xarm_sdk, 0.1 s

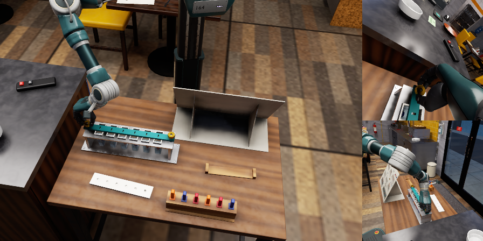R 324 -502 128, 0 0 -100, -52 -85 0, 19, tips 13 29 124, 24 63 125, 6 62 125, -10 40 61, -21 40 55. Base. Camera 1197 -329 1099, -64 15 -75, 19 98 4
arm.set_servo_cartesian([323.9, -502.4, 128.2, 179.9, -0.1, -31.3])
arm.set_gripper_position(164)
arm.move_thumb(13.4, 29.2, 123.7)
arm.move_index(24.0, 63.0, 124.5)
arm.move_middle(5.5, 62.5, 124.7)
arm.move_ring(-9.8, 40.2, 61.0)
arm.move_little(-21.1, 39.8, 55.5)
base.move(0.0, 0.0, 0.0)

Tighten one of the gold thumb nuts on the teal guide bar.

arm.set_servo_cartesian([324.2, -504.6, 128.1, 179.9, 0.0, -61.0])
arm.set_gripper_position(34)
arm.move_thumb(19.3, 56.6, 113.7)
arm.move_index(21.9, 51.9, 121.0)
arm.move_middle(5.5, 50.4, 119.6)
arm.move_ring(-9.9, 40.3, 58.9)
arm.move_little(-21.1, 40.4, 53.4)
base.move(0.0, -0.1, 0.0)
